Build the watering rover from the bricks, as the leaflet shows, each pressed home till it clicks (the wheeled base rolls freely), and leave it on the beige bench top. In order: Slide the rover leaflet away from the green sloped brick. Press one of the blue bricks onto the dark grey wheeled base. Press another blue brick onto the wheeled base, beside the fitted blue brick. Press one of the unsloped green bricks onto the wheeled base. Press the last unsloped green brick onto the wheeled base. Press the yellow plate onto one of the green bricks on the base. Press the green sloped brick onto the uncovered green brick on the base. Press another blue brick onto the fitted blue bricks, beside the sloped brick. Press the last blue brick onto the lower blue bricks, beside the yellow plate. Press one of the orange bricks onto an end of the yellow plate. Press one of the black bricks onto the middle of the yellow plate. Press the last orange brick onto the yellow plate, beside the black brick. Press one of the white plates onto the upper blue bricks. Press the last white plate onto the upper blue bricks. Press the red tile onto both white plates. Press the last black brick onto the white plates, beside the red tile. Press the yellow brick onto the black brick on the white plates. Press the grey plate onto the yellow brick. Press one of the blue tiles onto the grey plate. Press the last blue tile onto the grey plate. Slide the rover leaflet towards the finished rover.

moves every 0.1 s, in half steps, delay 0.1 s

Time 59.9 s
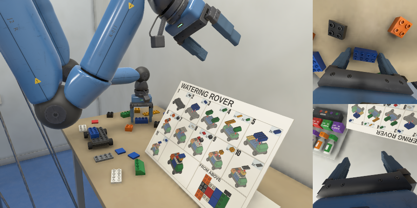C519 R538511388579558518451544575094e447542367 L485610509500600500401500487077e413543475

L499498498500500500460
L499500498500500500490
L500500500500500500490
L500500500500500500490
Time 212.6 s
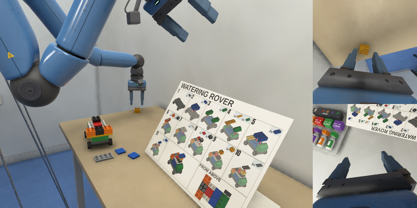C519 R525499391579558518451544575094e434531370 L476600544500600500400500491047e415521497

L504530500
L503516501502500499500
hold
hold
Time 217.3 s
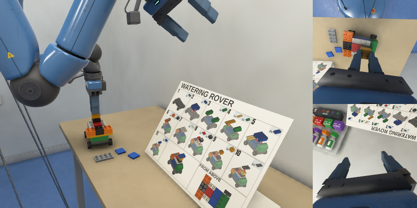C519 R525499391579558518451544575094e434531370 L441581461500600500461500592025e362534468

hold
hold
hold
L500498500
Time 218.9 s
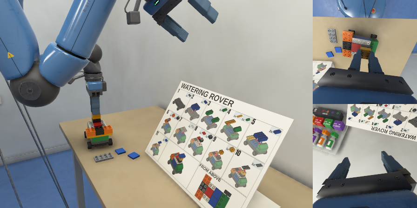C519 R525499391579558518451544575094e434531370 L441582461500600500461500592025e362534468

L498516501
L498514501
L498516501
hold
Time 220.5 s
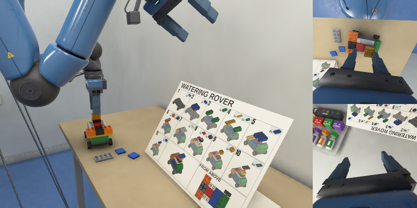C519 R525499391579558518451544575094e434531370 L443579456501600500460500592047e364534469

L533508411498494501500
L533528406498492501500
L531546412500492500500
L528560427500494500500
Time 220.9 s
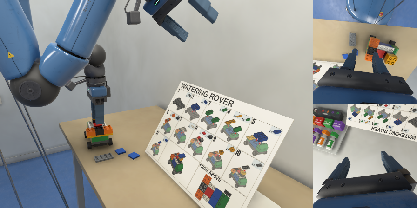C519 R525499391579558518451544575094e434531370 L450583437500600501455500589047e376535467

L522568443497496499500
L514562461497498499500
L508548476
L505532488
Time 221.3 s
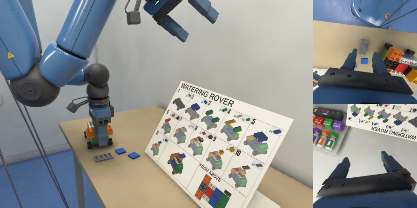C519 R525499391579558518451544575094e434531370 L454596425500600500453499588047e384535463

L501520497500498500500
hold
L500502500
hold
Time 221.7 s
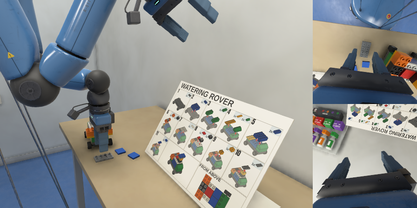C519 R525499391579558518451544575094e434531370 L455600424500600500452500588047e385535462

hold
L503518505
L506536508497502499500
L505538504
L503532501
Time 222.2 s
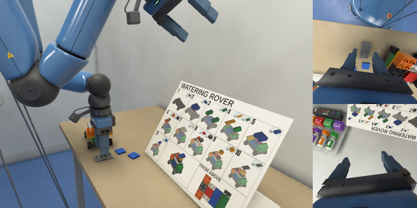C519 R525499391579558518451544575094e434531370 L456604425500600500452500588047e385535462

L500522500
L500514500
hold
hold
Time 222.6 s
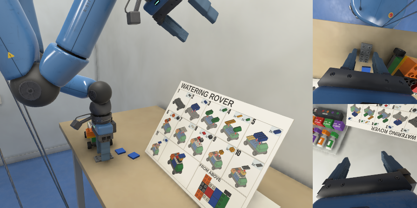C519 R525499391579558518451544575094e434531370 L456610425500600499453501588047e386535462

L500498500500500500460
L500500500500500500460
L500500500500500500460
hold
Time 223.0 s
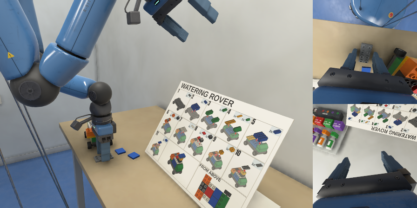C519 R525499391579558518451544575094e434531370 L456610425500600499453501588043e386535462

L500498500500500500464
hold
hold
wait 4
L500484500
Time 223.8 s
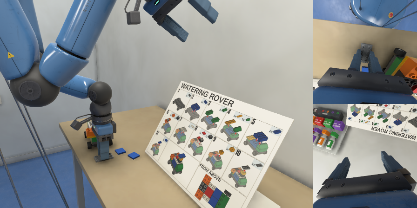C519 R525499391579558518451544575094e434531370 L456610425500600499453501588025e386535462

L500464500
L498440501
L498422501
L495412512501502502500
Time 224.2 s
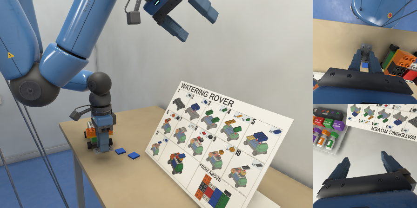C519 R525499391579558518451544575094e434531370 L456599425501600499453501588025e385535463

L489412526
L478420550501504502500
L469432575502506499500
L462454596502508499500
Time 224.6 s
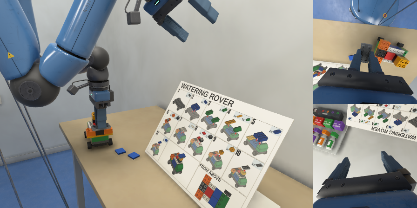C519 R525500391579558518451544575094e434531370 L453581433500600499455501589025e381535465

L460474604503508501500
L462490592503506501500
L469498575503506501500
L478502554
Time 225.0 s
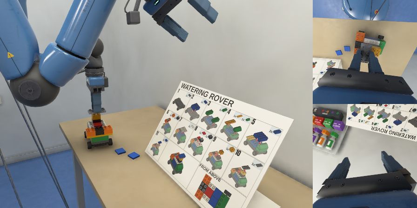C519 R525499391579558518451544575094e434531370 L444576454501600500460501592025e369535469

L487504536501502502500
L494508519
L498510505
L498508501
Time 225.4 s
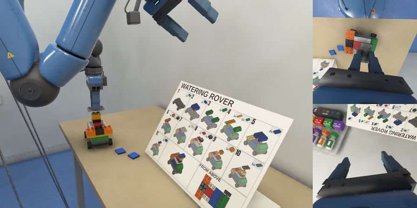C519 R525499391579558518451544575094e434531370 L442577461500600500461500592025e364534468

hold
hold
hold
L498504501
L499510503499500498500
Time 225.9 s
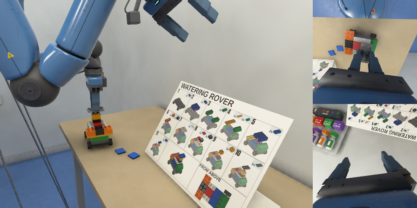C519 R525499391579558518451544575094e434531370 L442578461500600500461500592025e364534468

L499510503
L498508501
L500506500
L500504500
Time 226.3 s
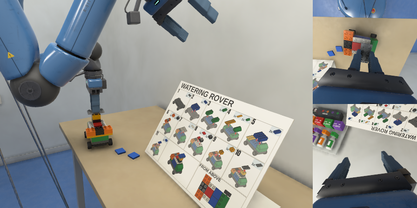C519 R525499391579558518451544575094e434531370 L442580461501600500461501592025e363534468

L500502500
hold
hold
L500506500
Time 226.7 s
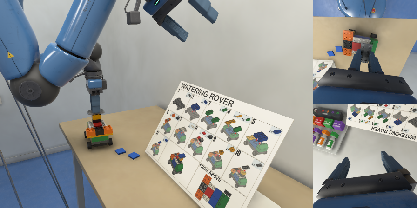C519 R525499391579558518451544575094e434531370 L442580461501600500461501592025e363534468

L500512500
L498516501
L498520501
L498520501
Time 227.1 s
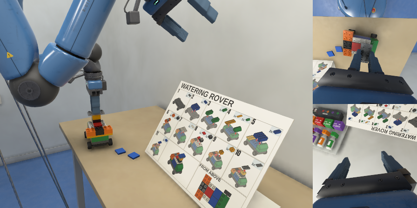C519 R525499391579558518451544575094e434531370 L442581461501600500461501592025e363534468

L498522501
hold
hold
hold
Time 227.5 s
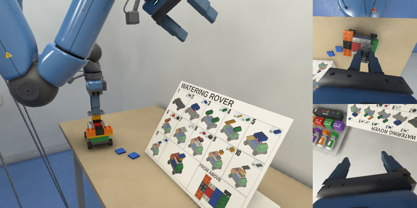C519 R525499391580558518451544576094e434531370 L442581461501600500461501592025e363534468

L497510504
L496500502499500503510
L498498501499500503508
hold
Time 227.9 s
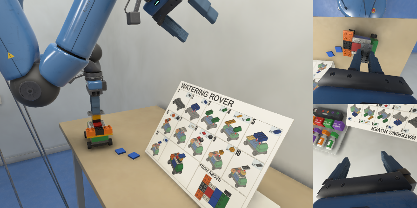C519 R525500391579558518451544575094e434531370 L442581461500600499461501592025e362534468

hold
hold
hold
L502498499500500500509
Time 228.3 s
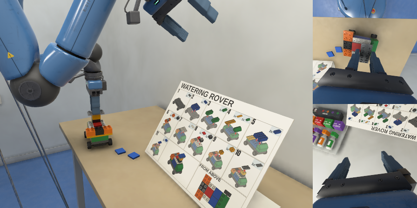C519 R525499391579558518451544575094e434531370 L441581461500600499461501592033e363534468

L505488497
L512480492500498500500
L526480480500492500500
L541482465500488500500
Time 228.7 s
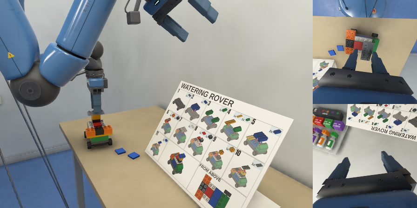C519 R525499391579558518451544575094e434531370 L443578460500600499460501592042e364534468

L560490451500484500500
L577498440500478500500
L587508433500476500500
L588516432500476500500
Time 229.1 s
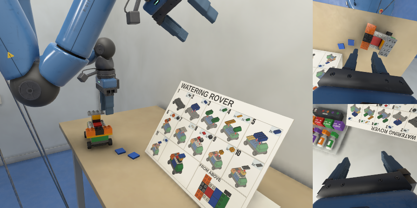C519 R525499391579558518451544575094e434531370 L458577448500600500447500585042e379535466

L581534435500476500500
L573552442499480498500
L559564453499484498500
L547570464499486498500
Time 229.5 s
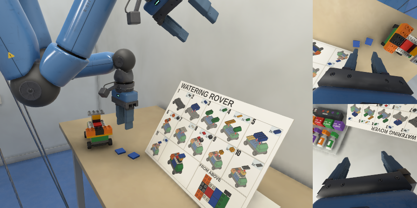C519 R525499391579558518451544575094e434531370 L476586434500600501434499575042e398532460

L533562476499490498500
L519548485499494498500
L510532493
L502520499
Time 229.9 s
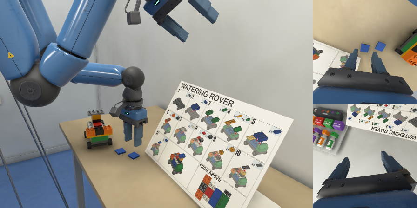C519 R525499391579558518451544575094e434531370 L482598429500600501429499570042e407529456

hold
hold
L500500500
hold
L500504500
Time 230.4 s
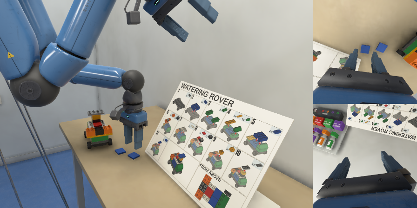C519 R525499391579558518451544575094e434531370 L482600429500600500429500570042e408529456

L502524504
L501544506
L500544504
L499534503
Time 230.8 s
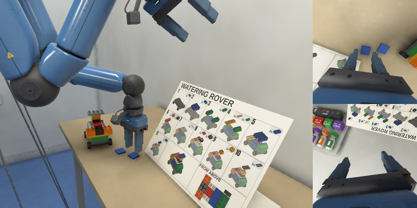C519 R525499391579558518451544575094e434531370 L482605430500600500429500571042e409529456

L500522500
L500512500
hold
L500500500
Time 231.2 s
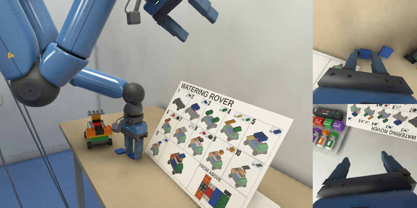C519 R525499391579558518451544575094e434531370 L482611430500600500429500571042e410528455

L500500500500498500460
L500500500500498500460
L500500500500500500460
hold
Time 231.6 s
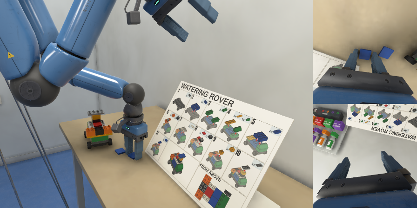C519 R525499391579558518451544575094e434531370 L482611430500600500428500570042e410528455

L500498500500500500464
hold
hold
hold
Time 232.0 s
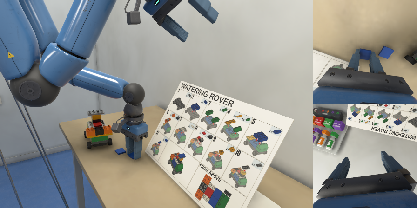C519 R525499391579558518451544575094e434531370 L483611430500600500429500570031e411528455

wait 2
L496488502500502500500
L492472506
L480450517500506500500
L464432530500512500500
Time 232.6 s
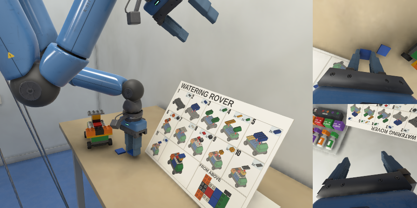C519 R525500391579558518451544575094e434531370 L481607431500600500430500571031e409529456

L447422546500516500500
L432418560501520502500
L420420571501524502500
L414426574501526502500
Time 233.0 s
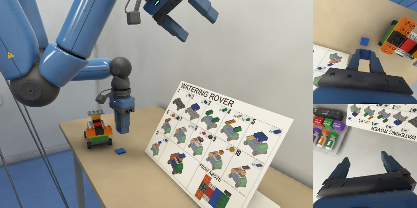C519 R525499391579558518451544575094e434531370 L469589442501600500440501580031e393534462

L419440569501526502500
L428454562501522502500
L441472551501518502500
L455486539501514502500
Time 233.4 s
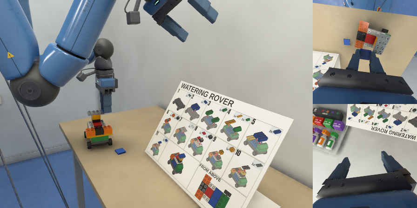C519 R525499391579558518451544575094e434531370 L452577457501600499455501589031e376535467

L469496527501510502500
L480502517501506502500
L490508507
L496512502500502500500
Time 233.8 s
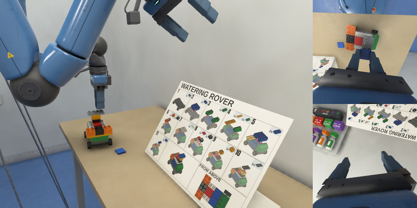C519 R525499391579558518451544575094e434531370 L446576462500600500461500592031e368535468

hold
hold
hold
L499504503502500499500
L497508504
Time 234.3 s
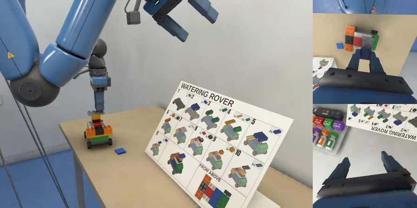C519 R525499391579558518451544575094e434531370 L445577462500600500462500592031e367535468

L498508501
L500508500
L500506500
L500504500
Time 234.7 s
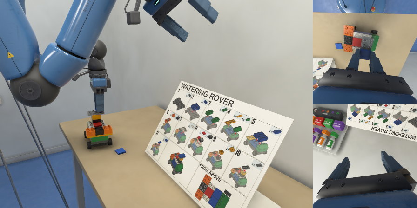C519 R525499391579558518451544575094e434531370 L445579463500600500462500592031e367535468

hold
L498502501
hold
hold
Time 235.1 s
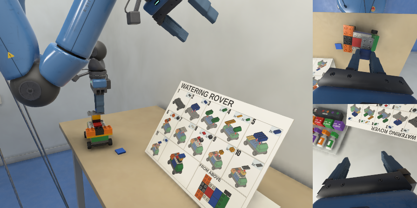C519 R525499391579558518451544575094e434531370 L445580463500600500462500592031e367535468

L500500500
hold
L500504500
L500510500
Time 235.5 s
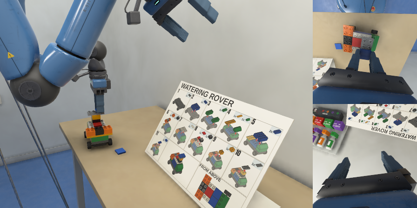C519 R525499391579558518451544575094e434531370 L445580463500600500462500592031e367535468

L500514500
L500516500
L498516501
L498518501
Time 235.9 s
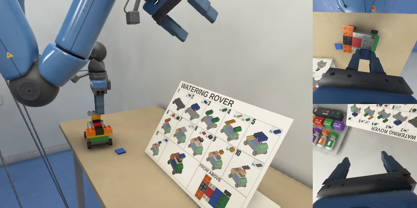C519 R525499391580558518451544575094e434531370 L445581462500600500462500592031e367535468

hold
hold
hold
L499508503
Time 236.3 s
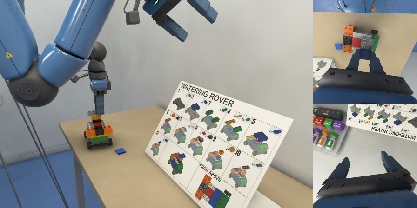C519 R525499391580558518451544575094e434531370 L445581462501600500462500592031e367535468

L499500503500500500510
L498498501500502500509
hold
L498498501500500500500
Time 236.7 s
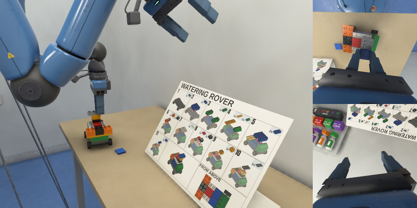C519 R525500391579558518451544575094e434531370 L445581463500600500462500593036e366535468

L499498498500500500511
L504488495500498500500
L511478490
L524476476500494500500
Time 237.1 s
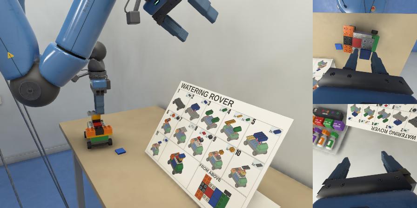C519 R525499391579558518451544575094e434531370 L445580462500600500462500592040e367535468

L538482460500492500500
L554490443500488500500
L565498430500484500500
L565506430498484501500
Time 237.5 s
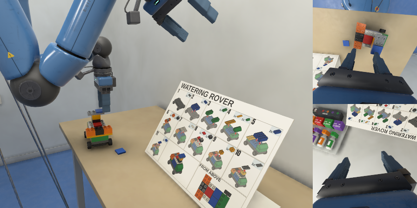C519 R525499391579558518451544575094e434531370 L454576454500600501456500590052e377535467

L556514439498486501500
L545532452499490498500
L533552465499492498500
L518566479
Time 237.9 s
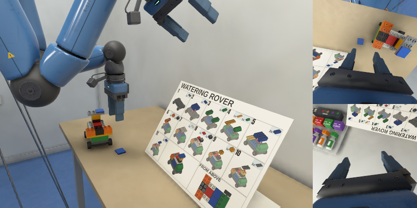C519 R525500391579558518451544575094e434531370 L466580440500600501447499585052e391534463

L509572491
L502566499
L498552501
L498534501
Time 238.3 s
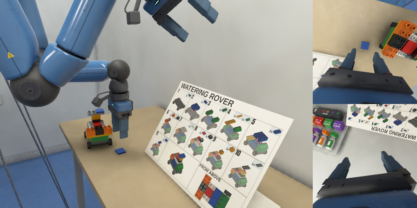C519 R525499391579558518451544575094e434531370 L469595437500600500445500584052e393534462

L500520500
hold
L500502500
hold
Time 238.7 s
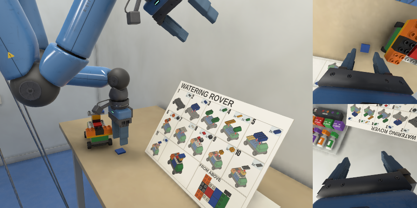C519 R525499391579558518451544575094e434531370 L469600437500600500445500584052e393534462

hold
L498534501500498500500
L498564501
L498552501
L500526500
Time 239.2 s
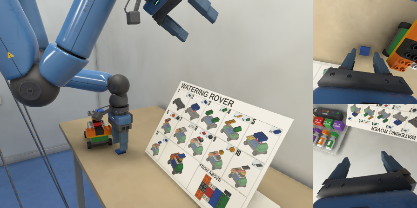C519 R525499391579558518451544575094e434531370 L469607437500600500444500583052e394533461

hold
hold
L499498498500500500460
L500500500500500500460
